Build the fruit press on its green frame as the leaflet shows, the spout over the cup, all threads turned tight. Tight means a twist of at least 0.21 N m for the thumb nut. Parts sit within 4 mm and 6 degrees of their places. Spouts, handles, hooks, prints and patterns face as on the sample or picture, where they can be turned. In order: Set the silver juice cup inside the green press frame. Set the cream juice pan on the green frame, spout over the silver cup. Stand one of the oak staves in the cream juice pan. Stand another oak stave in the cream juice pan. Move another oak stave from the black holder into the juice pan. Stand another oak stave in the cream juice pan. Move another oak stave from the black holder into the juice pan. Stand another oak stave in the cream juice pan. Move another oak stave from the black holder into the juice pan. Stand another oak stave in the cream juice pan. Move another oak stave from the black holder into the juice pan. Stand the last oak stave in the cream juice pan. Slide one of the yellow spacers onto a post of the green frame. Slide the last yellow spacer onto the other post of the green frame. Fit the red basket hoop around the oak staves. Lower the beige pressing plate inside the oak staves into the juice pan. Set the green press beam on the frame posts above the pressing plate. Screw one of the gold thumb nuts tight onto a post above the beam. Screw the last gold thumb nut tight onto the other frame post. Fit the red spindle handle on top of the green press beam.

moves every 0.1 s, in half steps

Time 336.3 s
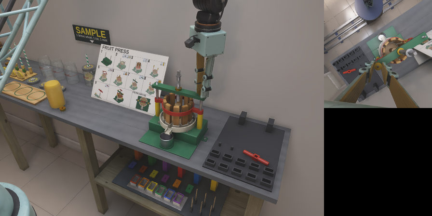C534 R536625468500600500466500594029e460473409

R500500500500528500500
R500500500500560500500
R500500500500576500500
R500500500500578500500
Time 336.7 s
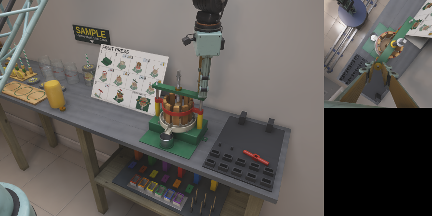C534 R536625468500600500510500600029e460472409

R500500500501578499500
R500500500501578499500
R500500500500578500500
R501500501500578500500
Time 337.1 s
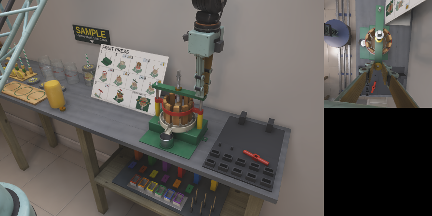C534 R536625468500600500564500577029e460472409

R501500501500580500500
R501500501500580500500
R501500501500578500500
R501500501500578500500
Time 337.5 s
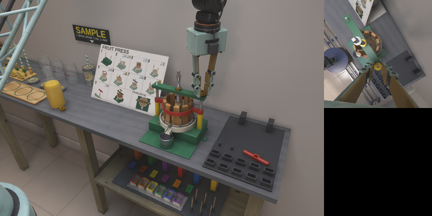C534 R536625468500600500596500527029e460472409

R501498501500578500500
R501498501501578499500
R501498501501580499500
R501498501500580500500
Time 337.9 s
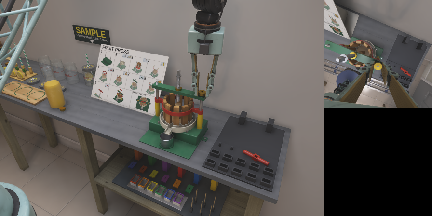C534 R536625468500600500594500467029e460472409

R501498501500578500500
R501498501500578500500
R501498501501578499500
R501498501501580499500
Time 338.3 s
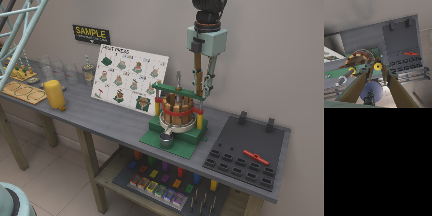C534 R536625468500600500559500419029e460473409

R501498501500582500500
R501498501500582500500
R501498501499582499500
R501498501499582499500
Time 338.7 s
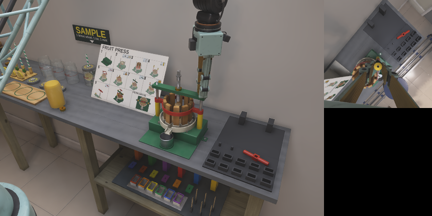C534 R536625468499600499500499400029e460473409

R501498501499580499500
R501498499500580497500
R500498500500582497500
R500498500500582500500
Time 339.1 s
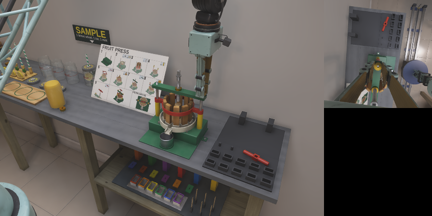C534 R536625468500600499442500419029e460473409

R501498501501582501500
R501498499500582500500
R500498500500582500500
R500498500500582500500
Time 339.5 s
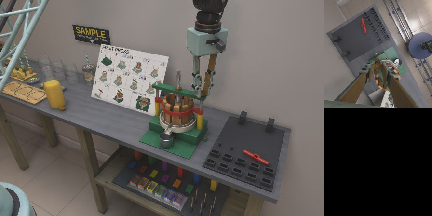C534 R536625468499600500405499468028e460473409

R500498500500572500500
R500498500500560500500
R500498500500544500500
R500498500500530500500
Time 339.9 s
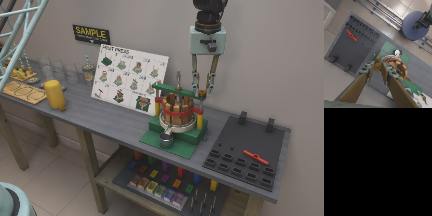C534 R536625468499600500400499509028e460473409

R500498500500518500500
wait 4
R500496500
hold
hold
R500496500500518500500
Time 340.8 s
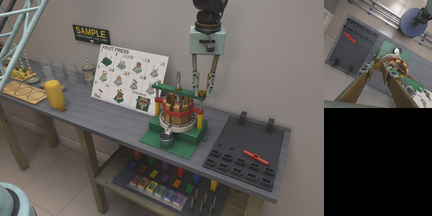C534 R536625468499600500401499514028e460473409

R500496500500536500500
R500496500500538500500
R500496500500530500500
R500496500500516500500
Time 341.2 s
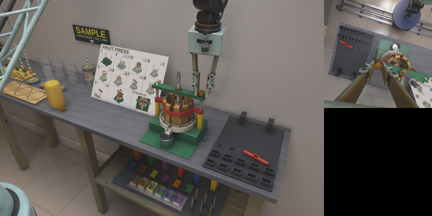C534 R536625468500600500408499539028e460473409

R500494500500506500500
hold
hold
R500494500500518500500
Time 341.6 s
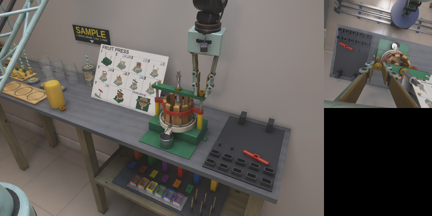C534 R536625468500600500409499541028e460473409

R500494500500536500500
R500494500500538500500
R500494500500530500500
R500494500500516500500
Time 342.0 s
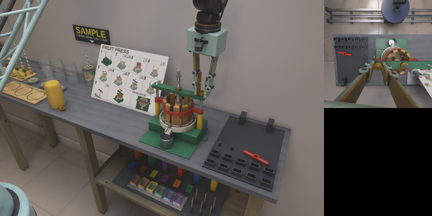C534 R536625468500600500422499563028e460473409

hold
hold
R500494500500500500510
R500494500500500500508
hold
